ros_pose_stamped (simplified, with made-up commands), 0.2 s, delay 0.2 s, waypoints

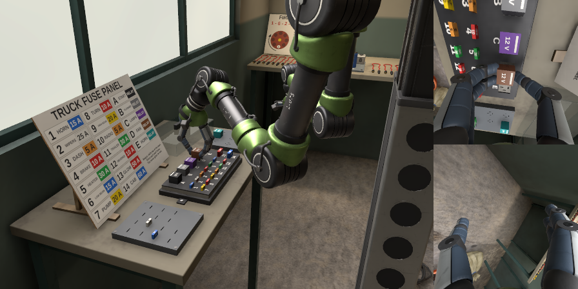R 299 -581 2, 34 -52 -78, 55 -57 61, 126, tips 0 -75 146, 12 74 147, -12 74 147. L 467 -58 60, -8 0 -100, 100 0 -8, 22, tips 0 20 144, 12 -19 146, -12 -19 146. Base. Camera 12 938 572, 33 -85 -41, -93 -36 0
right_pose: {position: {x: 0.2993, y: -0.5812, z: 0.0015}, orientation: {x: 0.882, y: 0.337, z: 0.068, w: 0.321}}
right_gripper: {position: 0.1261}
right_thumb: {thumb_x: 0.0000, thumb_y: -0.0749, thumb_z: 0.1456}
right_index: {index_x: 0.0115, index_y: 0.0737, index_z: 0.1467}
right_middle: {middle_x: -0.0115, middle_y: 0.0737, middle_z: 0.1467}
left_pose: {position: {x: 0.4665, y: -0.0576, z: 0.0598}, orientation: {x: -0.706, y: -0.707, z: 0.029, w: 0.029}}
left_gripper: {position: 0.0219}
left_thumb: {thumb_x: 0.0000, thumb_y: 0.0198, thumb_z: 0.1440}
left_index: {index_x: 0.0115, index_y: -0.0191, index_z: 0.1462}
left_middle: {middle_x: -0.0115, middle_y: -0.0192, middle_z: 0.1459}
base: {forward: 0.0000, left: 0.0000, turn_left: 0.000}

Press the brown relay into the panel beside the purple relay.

right_pose: {position: {x: 0.2994, y: -0.5810, z: 0.0017}, orientation: {x: 0.882, y: 0.340, z: 0.066, w: 0.320}}
right_index: {index_x: 0.0115, index_y: 0.0736, index_z: 0.1468}
right_middle: {middle_x: -0.0115, middle_y: 0.0736, middle_z: 0.1468}
left_pose: {position: {x: 0.4665, y: -0.0576, z: 0.0378}, orientation: {x: -0.709, y: -0.704, z: 0.027, w: 0.031}}
left_gripper: {position: 0.0070}
left_thumb: {thumb_x: 0.0000, thumb_y: -0.0009, thumb_z: 0.1354}
left_index: {index_x: 0.0115, index_y: -0.0005, index_z: 0.1394}
left_middle: {middle_x: -0.0115, middle_y: -0.0019, middle_z: 0.1394}
